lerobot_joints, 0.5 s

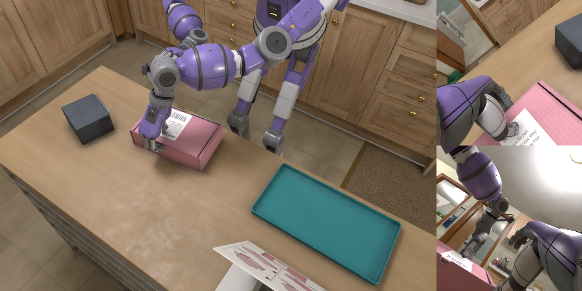R joints 32 51 -58 125 -70 -56 103, 471 -134 122, 88 11 -47, 46 6 88, 83, tips 15 -2 124, 21 95 126, 4 96 125, -12 96 122. L joints 91 -3 -60 42 41 -77 39, 631 -30 74, -28 0 -96, -96 2 28, 30, tips 15 -27 123, 21 -73 125, 4 -72 125, -12 -72 121. Torso joints 473. Base. Camera 1065 487 864, -50 -36 -79, -58 82 0
{"right_j1.pos": 31.8, "right_j2.pos": 51.2, "right_j3.pos": -57.8, "right_j4.pos": 124.7, "right_j5.pos": -70.1, "right_j6.pos": -56.5, "right_j7.pos": 102.9, "right_grip.pos": 86, "right_thumb_x.pos": 14.6, "right_thumb_y.pos": -2.1, "right_thumb_z.pos": 124.1, "right_index_x.pos": 20.7, "right_index_y.pos": 95.4, "right_index_z.pos": 125.9, "right_middle_x.pos": 3.5, "right_middle_y.pos": 96.1, "right_middle_z.pos": 125.4, "right_ring_x.pos": -12.4, "right_ring_y.pos": 96.2, "right_ring_z.pos": 122.0, "left_j1.pos": 90.6, "left_j2.pos": -3.5, "left_j3.pos": -60.4, "left_j4.pos": 41.8, "left_j5.pos": 41.2, "left_j6.pos": -77.3, "left_j7.pos": 38.5, "left_grip.pos": 32, "left_thumb_x.pos": 15.5, "left_thumb_y.pos": -26.8, "left_thumb_z.pos": 123.0, "left_index_x.pos": 21.2, "left_index_y.pos": -72.6, "left_index_z.pos": 125.4, "left_middle_x.pos": 4.0, "left_middle_y.pos": -71.9, "left_middle_z.pos": 124.7, "left_ring_x.pos": -12.3, "left_ring_y.pos": -72.3, "left_ring_z.pos": 121.4, "t1.pos": 472.8, "forward.pos": 0.0, "left.pos": 0.0, "turn_left.pos": 0.0}

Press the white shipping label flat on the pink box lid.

{"right_j1.pos": 31.8, "right_j2.pos": 51.2, "right_j3.pos": -57.8, "right_j4.pos": 124.7, "right_j5.pos": -70.0, "right_j6.pos": -56.5, "right_j7.pos": 102.8, "right_grip.pos": 86, "right_thumb_x.pos": 14.6, "right_thumb_y.pos": -2.2, "right_thumb_z.pos": 124.1, "right_index_x.pos": 20.6, "right_index_y.pos": 95.6, "right_index_z.pos": 125.9, "right_middle_x.pos": 3.6, "right_middle_y.pos": 96.3, "right_middle_z.pos": 125.4, "right_ring_x.pos": -12.4, "right_ring_y.pos": 95.7, "right_ring_z.pos": 121.8, "left_j1.pos": 90.1, "left_j2.pos": -3.3, "left_j3.pos": -60.6, "left_j4.pos": 42.2, "left_j5.pos": 40.9, "left_j6.pos": -76.9, "left_j7.pos": 38.8, "left_grip.pos": 40, "left_thumb_x.pos": 14.9, "left_thumb_y.pos": -20.4, "left_thumb_z.pos": 124.1, "left_index_x.pos": 21.1, "left_index_y.pos": -71.4, "left_index_z.pos": 125.1, "left_middle_x.pos": 4.0, "left_middle_y.pos": -73.9, "left_middle_z.pos": 125.1, "left_ring_x.pos": -12.3, "left_ring_y.pos": -73.2, "left_ring_z.pos": 121.7, "t1.pos": 472.7, "forward.pos": 0.0, "left.pos": 0.1, "turn_left.pos": 0.0}
